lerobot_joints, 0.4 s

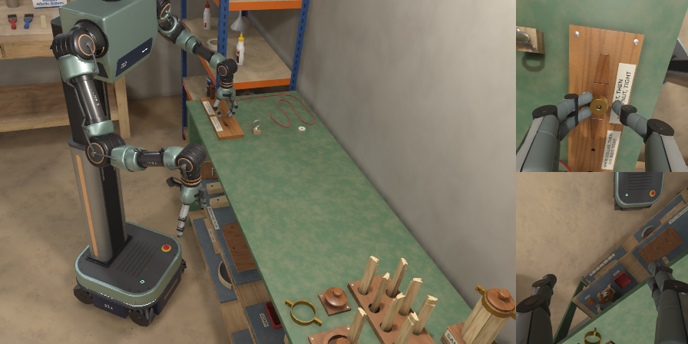R joints 25 20 86 19 -111 -91, 529 -365 190, 0 0 -100, 0 100 0, 126, tips 0 -75 146, 12 74 147, -12 74 147. L joints -25 49 108 44 -78 57, 310 427 72, 0 0 -100, -73 -69 0, 27, tips 0 23 146, 12 -21 146, -12 -22 146. Torso joints 931. Base. Camera 1008 -1326 1246, -22 75 -62, 93 34 9
{"right_j1.pos": 24.6, "right_j2.pos": 20.0, "right_j3.pos": 85.9, "right_j4.pos": 19.5, "right_j5.pos": -110.8, "right_j6.pos": -91.5, "right_grip.pos": 100, "right_thumb_x.pos": 0.0, "right_thumb_y.pos": -74.9, "right_thumb_z.pos": 145.6, "right_index_x.pos": 11.5, "right_index_y.pos": 73.7, "right_index_z.pos": 146.7, "right_middle_x.pos": -11.5, "right_middle_y.pos": 73.7, "right_middle_z.pos": 146.7, "left_j1.pos": -24.9, "left_j2.pos": 48.7, "left_j3.pos": 108.0, "left_j4.pos": 44.2, "left_j5.pos": -77.5, "left_j6.pos": 57.3, "left_grip.pos": 22, "left_thumb_x.pos": 0.0, "left_thumb_y.pos": 22.7, "left_thumb_z.pos": 145.7, "left_index_x.pos": 11.5, "left_index_y.pos": -21.5, "left_index_z.pos": 146.5, "left_middle_x.pos": -11.5, "left_middle_y.pos": -22.1, "left_middle_z.pos": 146.4, "t1.pos": 931.1, "forward.pos": 0.0, "left.pos": 0.0, "turn_left.pos": 0.0}

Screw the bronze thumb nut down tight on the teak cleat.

{"right_j1.pos": 24.6, "right_j2.pos": 20.0, "right_j3.pos": 85.9, "right_j4.pos": 19.5, "right_j5.pos": -110.8, "right_j6.pos": -91.5, "right_grip.pos": 100, "right_thumb_x.pos": 0.0, "right_thumb_y.pos": -74.9, "right_thumb_z.pos": 145.6, "right_index_x.pos": 11.5, "right_index_y.pos": 73.6, "right_index_z.pos": 146.8, "right_middle_x.pos": -11.5, "right_middle_y.pos": 73.6, "right_middle_z.pos": 146.8, "left_j1.pos": -24.4, "left_j2.pos": 48.5, "left_j3.pos": 107.7, "left_j4.pos": 44.2, "left_j5.pos": -77.8, "left_j6.pos": 99.8, "left_grip.pos": 21, "left_thumb_x.pos": 0.0, "left_thumb_y.pos": 22.8, "left_thumb_z.pos": 145.6, "left_index_x.pos": 11.5, "left_index_y.pos": -22.0, "left_index_z.pos": 146.5, "left_middle_x.pos": -11.5, "left_middle_y.pos": -20.7, "left_middle_z.pos": 146.1, "t1.pos": 931.2, "forward.pos": 0.1, "left.pos": -0.1, "turn_left.pos": 0.0}
